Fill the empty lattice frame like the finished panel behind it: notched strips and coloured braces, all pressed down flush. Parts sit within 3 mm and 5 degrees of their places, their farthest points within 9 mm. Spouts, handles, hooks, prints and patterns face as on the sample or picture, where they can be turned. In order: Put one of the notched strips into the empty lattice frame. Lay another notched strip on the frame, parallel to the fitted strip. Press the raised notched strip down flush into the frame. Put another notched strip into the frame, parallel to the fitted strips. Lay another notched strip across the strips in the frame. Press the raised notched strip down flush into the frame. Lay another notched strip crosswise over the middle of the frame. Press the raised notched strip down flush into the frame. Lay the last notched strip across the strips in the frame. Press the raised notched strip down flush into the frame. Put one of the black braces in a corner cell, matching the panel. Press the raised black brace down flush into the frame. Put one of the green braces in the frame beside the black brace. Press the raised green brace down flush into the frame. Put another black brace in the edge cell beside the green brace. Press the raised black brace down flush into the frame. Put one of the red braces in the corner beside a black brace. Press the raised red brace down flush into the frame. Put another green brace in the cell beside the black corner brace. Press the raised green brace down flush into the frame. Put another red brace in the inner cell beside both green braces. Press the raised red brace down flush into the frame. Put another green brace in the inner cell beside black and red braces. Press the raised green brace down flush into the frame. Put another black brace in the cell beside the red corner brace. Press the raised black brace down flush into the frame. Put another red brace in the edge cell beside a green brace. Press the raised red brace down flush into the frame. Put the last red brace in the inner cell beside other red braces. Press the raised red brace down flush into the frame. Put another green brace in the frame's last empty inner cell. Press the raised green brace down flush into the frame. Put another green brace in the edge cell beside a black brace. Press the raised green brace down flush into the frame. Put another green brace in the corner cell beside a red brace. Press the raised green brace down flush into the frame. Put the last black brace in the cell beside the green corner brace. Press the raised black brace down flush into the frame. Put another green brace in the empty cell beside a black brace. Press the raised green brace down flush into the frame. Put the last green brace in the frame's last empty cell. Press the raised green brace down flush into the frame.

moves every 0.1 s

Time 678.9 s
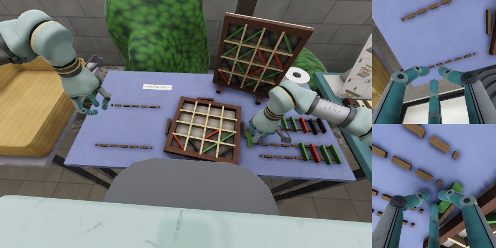C557 R572646331500600500400500508020t500482647i516508646m484508646e624578285 L424606337500600500599500514021t500518647i517491647m484491647e369544293

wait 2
R498499499
R498498499i500503501
R498497499m500502501
R498496499
R498495498i501504500
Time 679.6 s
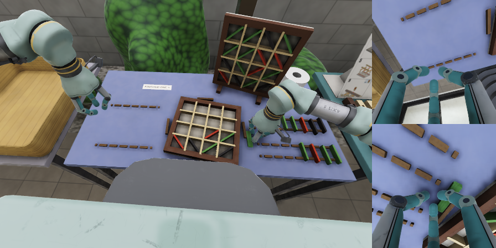C557 R572645331500600500400500508019t500482647i515507647m484508647e624578285 L424606337500600500599500514021t500518647i517491647m484491647e369544293

R498495498m500503501
R497495499i501505501
R497495499i501505501
R496495499i501505501m500503500
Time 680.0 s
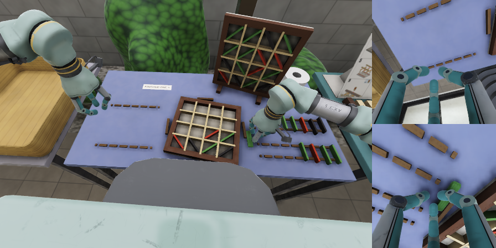C557 R571644331500600500400500508019t500482647i515508646m484508647e624577285 L424606337500600500599500514021t500518647i517491647m484491647e369544293

R496496499i501506501m500504500
R495496499
hold
R495497499i502507502
